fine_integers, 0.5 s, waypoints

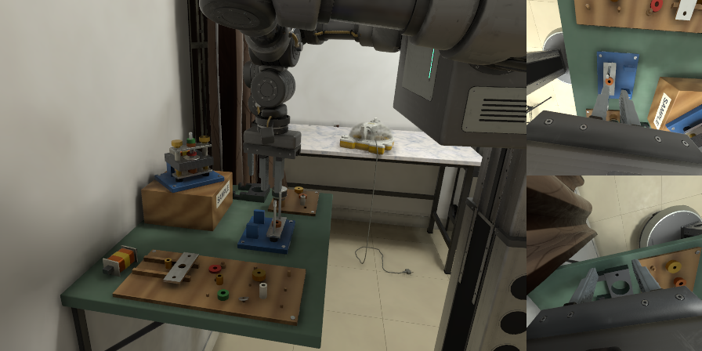R 465 -255 52, 0 0 -100, -99 10 0, 62. L 418 48 132, 0 -1 -100, 96 -27 0, 20. Base. Camera 365 804 435, 9 -93 -35, -99 -10 2
46475,-25547,5161,21050,-23317,-29,6162,41761,4844,13174,24967,18938,-88,1959,0,0,0

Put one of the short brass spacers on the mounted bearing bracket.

46521,-25493,5121,21046,-23309,-26,6162,50381,11590,10790,29478,10723,-23,2259,2,0,-3
